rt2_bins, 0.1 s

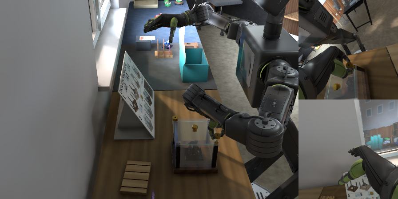R 455 -92 1278, 50 72 -47, 86 -36 35, 96, tips 15 -12 123, 21 106 124, 4 106 125, -13 107 122, -28 104 102. L 240 225 993, 0 -1 -100, 92 38 -1, 11, tips 15 -28 124, 15 -63 125, 6 -45 63, -10 -43 56, -22 -42 50. Camera 480 1144 1754, 1 -84 -54, -100 0 -2

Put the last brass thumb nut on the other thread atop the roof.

0 128 128 128 128 128 128 0 128 128 128 128 128 128 128 128 128 128 128 128 128 128 128 128 128 126 128 128 128 255 129 129 128 128 128 128 128 128 128 128 128 128 128 128 128
